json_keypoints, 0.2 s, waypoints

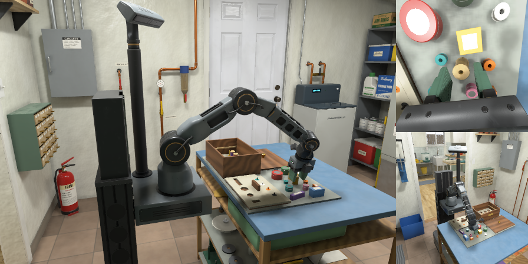R 608 -15 50, -1 26 -97, 100 1 0, 41. Base. Camera -107 -965 561, 25 93 -26, 96 -26 -1
{"arm": {"points": [609.0, -45.9, 165.6, 578.0, -15.2, 49.8, 638.8, -14.3, 49.7]}, "base": [0.0, 0.0, 0.000]}

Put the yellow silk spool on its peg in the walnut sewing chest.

{"arm": {"points": [608.9, -45.9, 165.7, 598.0, -14.9, 49.8, 618.8, -14.6, 49.8]}}
